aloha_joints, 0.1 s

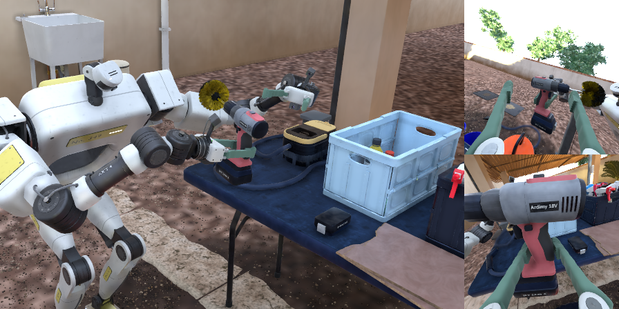R joints 120 4 -51 85 -51 -2 -103, 656 234 271, 10 97 -24, 99 -12 -6, 43. L joints 82 68 2 88 -53 58 -100, 627 442 379, 33 -93 18, -94 -31 12, 124. Torso joints 168. Camera 1586 -753 849, -64 65 -40, 70 72 4
[1.433, 1.194, 0.037, 1.530, -0.919, 1.016, -1.754, 1.00, 2.086, 0.063, -0.885, 1.483, -0.897, -0.036, -1.789, 0.35, 0.168]

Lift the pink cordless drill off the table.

[1.609, 1.212, -0.219, 1.497, -0.924, 1.106, -1.850, 1.00, 2.118, 0.080, -0.856, 1.469, -0.940, 0.018, -1.744, 0.27, 0.168]
